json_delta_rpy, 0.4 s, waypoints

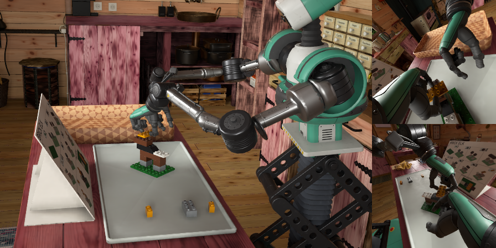R 486 -194 132, -48 38 -79, 64 77 -2, 17, tips 15 24 125, 16 70 126, 6 43 74, -10 40 66, -21 39 60. L 561 -109 125, -6 -8 -99, -75 66 -1, 16, tips 17 -25 107, 17 -67 108, 6 -45 63, -10 -42 56, -22 -42 51. Base. Camera 556 1507 711, -8 -95 -32, -100 7 4

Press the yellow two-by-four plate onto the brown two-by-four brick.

{"right": {"position": {"x": 0.0, "y": 0.1, "z": 0.0}, "thumb": {"thumb_x": 0.3, "thumb_y": 0.6, "thumb_z": 0.2}, "index": {"index_x": -0.1, "index_y": -0.1, "index_z": 0.0}, "middle": {"middle_x": 0.0, "middle_y": 0.1, "middle_z": 0.2}, "ring": {"ring_x": 0.0, "ring_y": 0.0, "ring_z": 0.1}, "little": {"little_x": 0.2, "little_y": 0.0, "little_z": 0.1}}, "left": {"position": {"x": 0.4, "y": 3.8, "z": -10.8}, "rotation": {"roll": -0.8, "pitch": 1.4, "yaw": -2.5}, "grip": 0.01, "thumb": {"thumb_x": -0.4, "thumb_y": -5.0, "thumb_z": -2.4}, "index": {"index_x": 1.1, "index_y": 7.5, "index_z": -2.5}, "middle": {"middle_x": 0.0, "middle_y": 0.0, "middle_z": -0.1}, "ring": {"ring_x": -0.2, "ring_y": -0.2, "ring_z": -0.3}, "little": {"little_x": 0.7, "little_y": 0.9, "little_z": 0.6}}, "base": {"forward": 0.1, "left": 0.0, "turn_left": 0.0}}
